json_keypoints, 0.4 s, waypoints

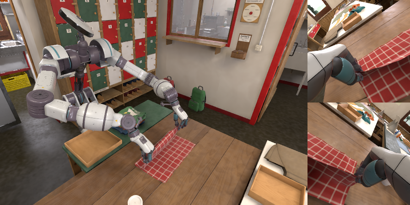R 898 -149 112, -3 0 -100, 100 4 -3, 0, tips 19 51 153, 30 63 155, 6 62 154. L 880 225 112, -4 0 -100, -100 -5 4, 0, tips 21 -48 154, 30 -64 155, 6 -60 154. Base. Camera 1380 -661 902, -56 66 -51, 76 65 2
{"right": {"points": [901.4, -149.2, 232.3, 887.5, -149.8, 112.7, 907.5, -149.0, 112.1], "thumb": [18.8, 51.5, 153.0], "index": [29.6, 62.5, 154.9], "middle": [6.1, 62.0, 154.2]}, "left": {"points": [885.2, 224.9, 231.4, 870.1, 224.3, 111.9, 890.0, 225.2, 111.1], "thumb": [21.4, -47.6, 154.0], "index": [30.3, -63.9, 155.3], "middle": [5.5, -59.7, 154.1]}, "base": [0.0, 0.0, 0.000]}

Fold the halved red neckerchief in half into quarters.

{"right": {"points": [937.3, -146.1, 204.2, 920.5, -146.8, 85.0, 940.4, -145.8, 83.9], "thumb": [23.2, 67.8, 147.2], "index": [29.1, 50.2, 149.6], "middle": [6.5, 57.1, 151.6]}, "left": {"points": [916.2, 228.6, 203.3, 899.1, 227.4, 84.1, 919.0, 228.4, 82.9], "thumb": [23.4, -65.8, 147.9], "index": [29.1, -50.7, 150.2], "middle": [5.8, -55.9, 152.1]}, "base": [0.1, 0.0, 0.000]}
